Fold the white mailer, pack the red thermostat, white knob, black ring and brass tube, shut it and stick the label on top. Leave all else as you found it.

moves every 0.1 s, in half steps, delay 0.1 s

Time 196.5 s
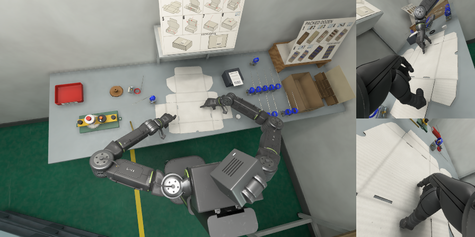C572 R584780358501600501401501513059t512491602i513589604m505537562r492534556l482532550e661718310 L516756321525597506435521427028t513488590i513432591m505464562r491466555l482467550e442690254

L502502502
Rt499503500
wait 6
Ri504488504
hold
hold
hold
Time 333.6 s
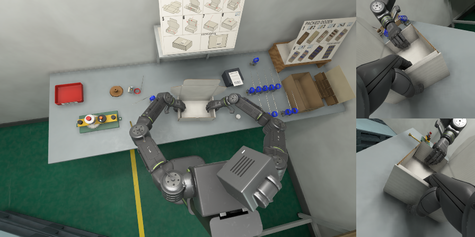C572 R590778352491599487400491500025t512520604i518558605m503558605r490559602l476561592e659712306 L531775348507599487401505485021t513475603i518443605m504440604r489436602l477441592e477708289

Lt501491497i500512497m500504499
Lt501489496i500513496m500504499r500502500l500502500
Lt501487496i499513496r500502500l500502500
Lt501486496r500502500l500502500
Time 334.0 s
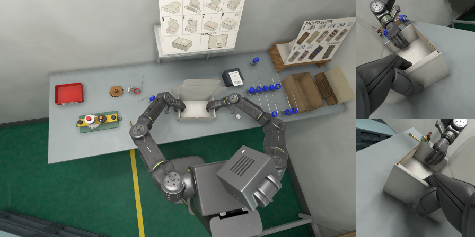C572 R590778352492599488400491500025t512520604i518558605m503558605r490559602l476561592e660712306 L531775348507599487401505485018t514475603i518446605m504443604r489438602l477443592e477708289

Lt501485495i499513496m500503499r500502500l500502500
Lt501483495i500514496r500502500
Lt501482494i500515496m500504500r500502500l500502500
Lt501481493i499516495m500504499r500503500l500503499
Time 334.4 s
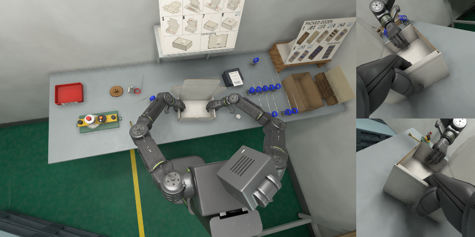C572 R590778352491599488400491500025t512520604i518558605m503558605r490559602l476561592e660712306 L531775348507599487401505485016t513474603i518446606m504444604r489440602l477444592e477708289

R499506494496500501500 L497502496t502479492i499517494m500505499
R500512492494500501500 L495502495
R500512492 L495502495t502478491i499518494m500505499r500503499
R501512494 Lt502477490i498519493m500506498
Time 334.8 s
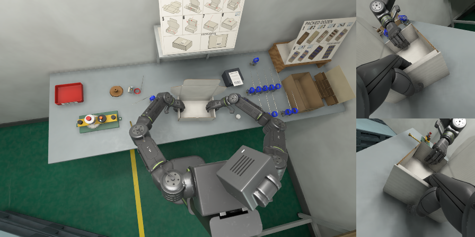C572 R589778352491599487400491500025t512520604i518558605m503558605r490559602l476561592e659712306 L530775348507599487401505485013t514472603i519448606m503445605r489443602l477445591e477708289

R501512494 L499502496
Lt502477490i498521492m500507498r500502500l501503500
Lt502476489i499521491
Lt503475488i498522490m501507497
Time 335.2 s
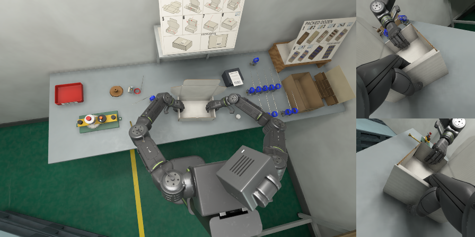C572 R589778351491599487400491500025t512520604i518558605m503558605r490559602l476561592e660712305 L530775348507599487401505485009t513470603i518449606m503447605r489445601l477446591e476708289

Lt503474487m501507497r500503500l500503500
hold
hold
L500508498500500492500t502476489i496520491m500505498r501503499l500503499
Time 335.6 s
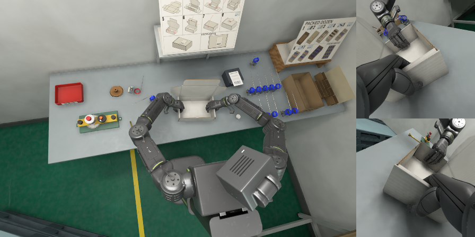C572 R589778352491599487400491500025t512520604i518558605m503558605r490559602l476561592e660712305 L530775348507599487401505485007t514469603i520451606m504448604r489447602l477447592e476708289

L500514498502500487500t501480492i496517493m500504499
L500518498502500487500t500483494i496516494m500503499r500502500
L500522498t500486495i498514494m500502499r500501500
L500524500t500488496i501513495l501502500
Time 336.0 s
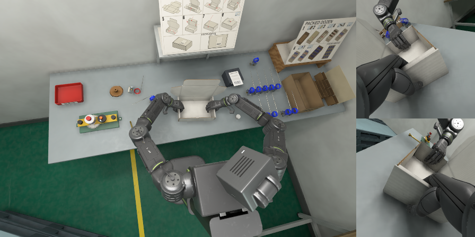C572 R589778351491599487400491500025t512520604i518558605m503558605r490559602l476561592e659712306 L530776347513598488402511485006t513469603i515452606m504449604r490448601l477448591e477710288

L500524500t501489496i501510496m499500500r500501500l501501500
L502524500t500489497i500508497
L500524498t501489496
L500526498l500499500
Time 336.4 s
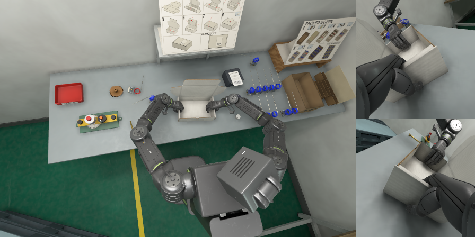C572 R589778351491599487400491500025t512520604i518558605m503558605r490559602l476561592e659712306 L530777348513599489402511486006t513470603i517454605m503450604r490449601l477448591e477711288

L500526498t501489496
L500528498
L502530498t500490497
hold
